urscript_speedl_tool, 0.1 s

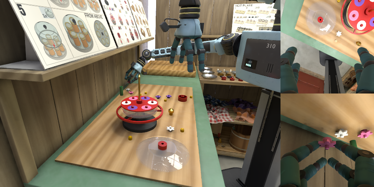R -88 349 1176, -61 74 -28, 43 0 -90, 27, tips 19 -21 131, 19 21 131, -19 9 127, -19 -8 127. L 147 112 560, 0 100 0, -24 0 97, 112, tips 19 66 131, 19 -66 131, -19 -66 131, -19 66 131. Base. Camera 427, 0 36 93, 100 1 0

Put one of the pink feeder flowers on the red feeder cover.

speedl(in_tool([-0.091, 0.202, -0.011, -0.16, 0.00, -0.18]), a=5) # right
rq_move(228) # right
set_thumb([0.000, 0.000, 0.000]) # right
set_index([0.000, 0.000, 0.000]) # right
set_middle([0.000, 0.000, 0.000]) # right
set_ring([0.000, 0.000, 0.000]) # right
speedl(in_tool([-0.003, 0.000, -0.002, 0.00, 0.00, 0.00]), a=5) # left
rq_move(0) # left
set_thumb([0.000, 0.000, 0.000]) # left
set_index([0.000, 0.000, 0.000]) # left
set_middle([0.000, 0.000, 0.000]) # left
set_ring([0.000, 0.000, 0.000]) # left
set_base([0.000, 0.000, 0.00])
